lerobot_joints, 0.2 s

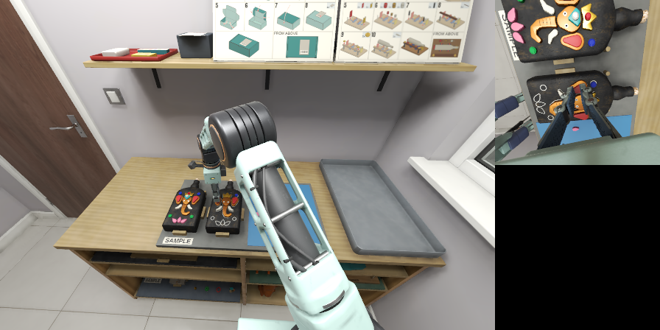R joints -35 48 -6 80 7 53 -73, 532 303 112, -1 1 -100, 99 16 -1, 14. Torso joints 387. Base. Camera 5 139 734, 77 4 -64, 5 -100 0
{"j1.pos": -34.9, "j2.pos": 47.8, "j3.pos": -6.4, "j4.pos": 80.1, "j5.pos": 6.7, "j6.pos": 52.5, "j7.pos": -72.9, "grip.pos": 10, "t1.pos": 387.0, "forward.pos": 0.0, "left.pos": 0.0, "turn_left.pos": 0.0}

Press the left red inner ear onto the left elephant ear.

{"j1.pos": -34.8, "j2.pos": 48.6, "j3.pos": -6.3, "j4.pos": 80.1, "j5.pos": 6.7, "j6.pos": 51.8, "j7.pos": -72.9, "grip.pos": 10, "t1.pos": 387.0, "forward.pos": 0.0, "left.pos": 0.0, "turn_left.pos": 0.0}
